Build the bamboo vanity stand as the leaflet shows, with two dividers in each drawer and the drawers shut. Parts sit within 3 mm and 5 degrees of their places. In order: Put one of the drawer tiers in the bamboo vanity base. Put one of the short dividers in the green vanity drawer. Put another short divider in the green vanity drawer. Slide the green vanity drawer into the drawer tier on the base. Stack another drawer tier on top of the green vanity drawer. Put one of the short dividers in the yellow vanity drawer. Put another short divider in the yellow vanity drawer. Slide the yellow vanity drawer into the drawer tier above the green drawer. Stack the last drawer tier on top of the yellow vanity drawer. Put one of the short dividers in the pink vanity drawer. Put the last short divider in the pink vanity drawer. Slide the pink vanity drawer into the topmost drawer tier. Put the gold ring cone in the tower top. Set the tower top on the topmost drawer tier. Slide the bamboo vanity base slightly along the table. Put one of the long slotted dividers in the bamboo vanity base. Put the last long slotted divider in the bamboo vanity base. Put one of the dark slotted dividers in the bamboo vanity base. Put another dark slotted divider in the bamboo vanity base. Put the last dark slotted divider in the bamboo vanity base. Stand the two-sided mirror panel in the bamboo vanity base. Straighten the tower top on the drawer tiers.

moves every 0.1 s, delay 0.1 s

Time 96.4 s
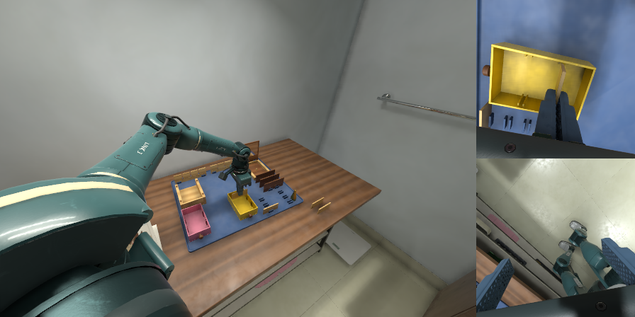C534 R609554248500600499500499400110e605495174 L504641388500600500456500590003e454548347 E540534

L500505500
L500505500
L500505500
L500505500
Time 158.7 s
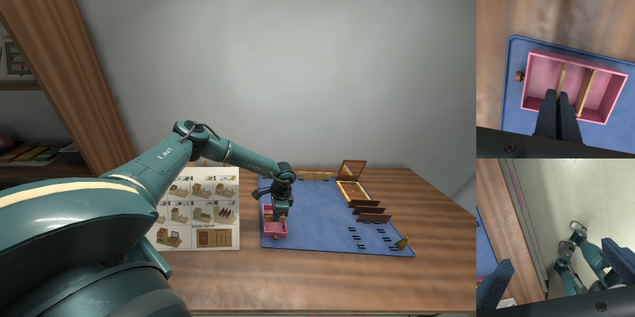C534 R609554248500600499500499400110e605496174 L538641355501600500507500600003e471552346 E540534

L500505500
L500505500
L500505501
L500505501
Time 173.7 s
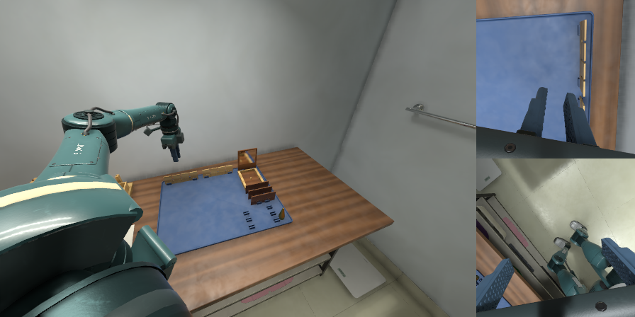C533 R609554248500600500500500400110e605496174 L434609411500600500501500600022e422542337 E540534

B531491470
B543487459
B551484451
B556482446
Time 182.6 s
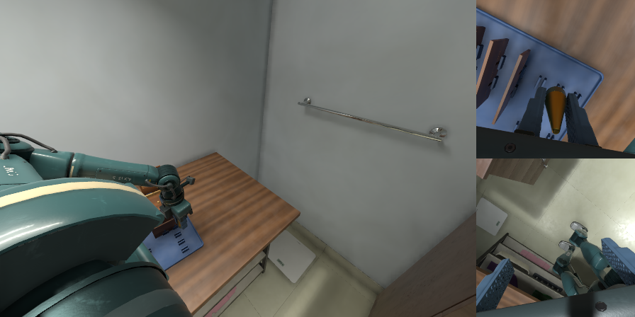C533 R609554248500600499500499400110e605496174 L447633351500600501584500446025e394543309 E540534

L459494541500462500500e499504498
L459498542500461500500e504503505
L459503541500461501500e507502511
L460508540500462501500e511502517
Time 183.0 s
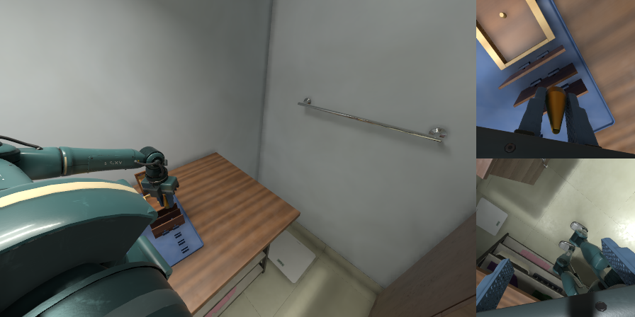C534 R609554248500600499500499400110e605496174 L429631369501600500600499502025e395545311 E540534

L462513538501465501500
L465518534501468501500
L474523525500476500500
L486526514500488500500
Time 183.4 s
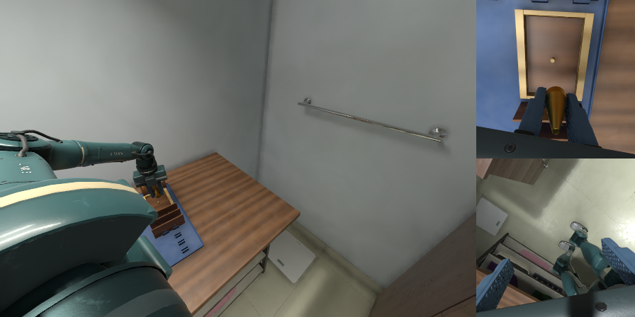C534 R609554248500600499500499400110e605496174 L414637385500600500586500552025e403546321 E540534

L495523505501496501500
L499517501
L500509500
hold
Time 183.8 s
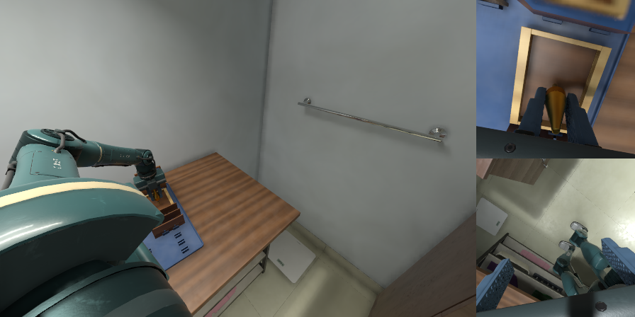C534 R609554248500600499500499400110e605496174 L411646387500600501582500557025e407548325 E540534

hold
hold
L500501500
L500503500
L500504499
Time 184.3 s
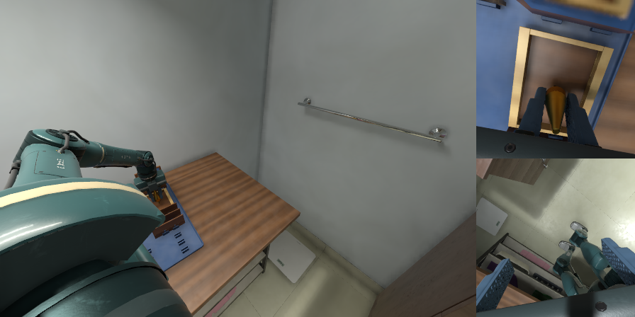C534 R609554248500600499500499400110e605496174 L411647387500600501582500557025e407548326 E540534

L500504499501500500500
L500504500
L500504500
L500504500
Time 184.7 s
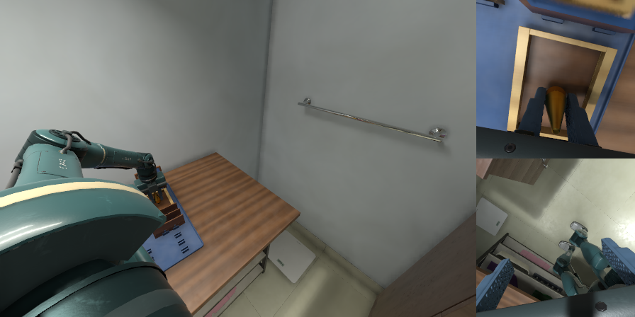C534 R609554248500600499500499400110e605496174 L411649387500600502582499557025e408548326 E540534

L500505500
L500505500
L500504500
L500504500
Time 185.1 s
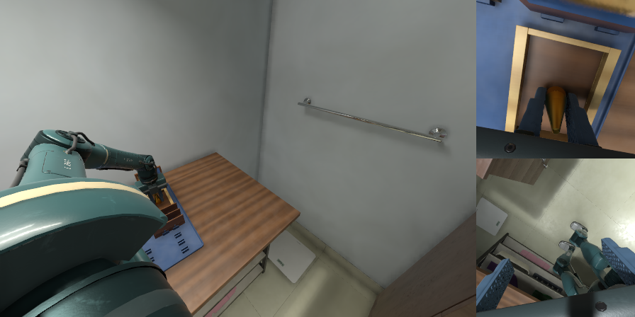C534 R609554248500600499500499400110e605496174 L411651387500600502582499557025e409549327 E540534

L500505500
L500504500
L500502500
hold
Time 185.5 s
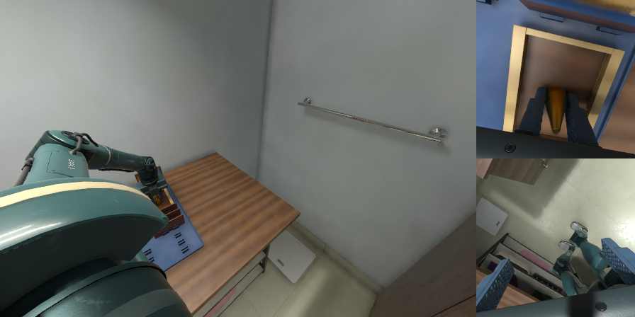C533 R609554248500600499500499400110e605496174 L411653387500600502582499557025e410550328 E540534

hold
L500501500500500500510
L500501500500500500509
hold
hold
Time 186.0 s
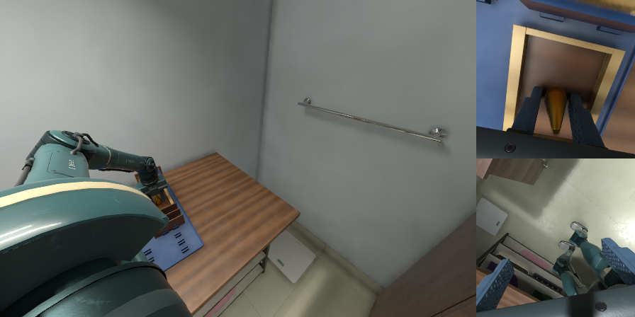C534 R609554248500600499500499400110e605496174 L411653387500600502582499557034e410550328 E540534

L500494500
L500484500
L500472500
L501461500
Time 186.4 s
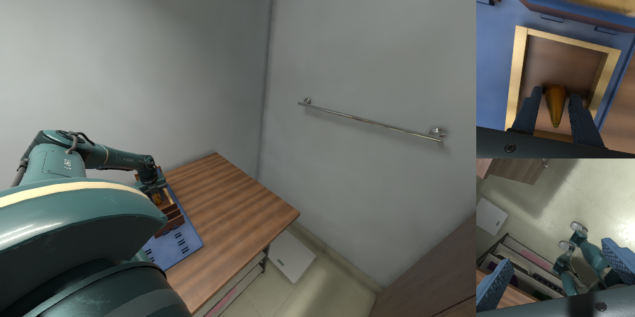C534 R609554248500600499500499400110e605496174 L411648387500600502582499557034e406548325 E540534

L511461499
L529473497
L539493496499500500500
L534513496
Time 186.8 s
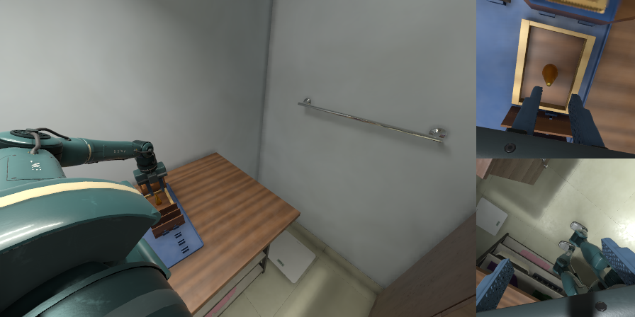C533 R609554248500600499500499400110e605496174 L420634386500600502582499557034e402546321 E540534

L522525497499500500500
L510527498
L502522500
L499516500
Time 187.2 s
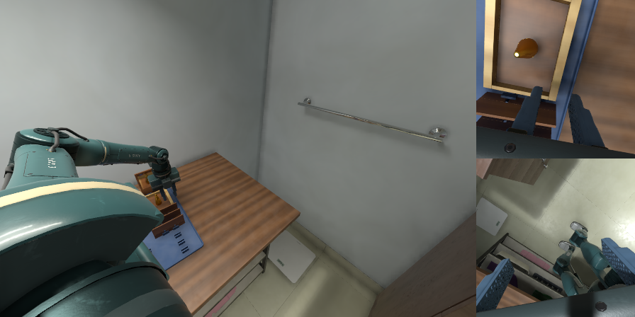C534 R609554248500600499500499400110e605496174 L428644385500600501582500557034e407548326 E540534

L500509500
hold
hold
hold
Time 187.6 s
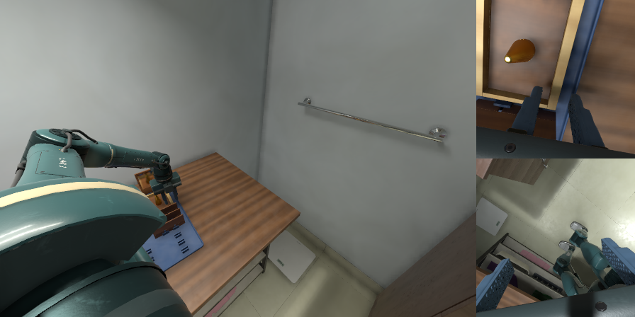C534 R609554248500600499500499400110e605496174 L428648385500600501582500557034e408548327 E540534

L500506500500500500487
L500512500
L500514500
L500511500
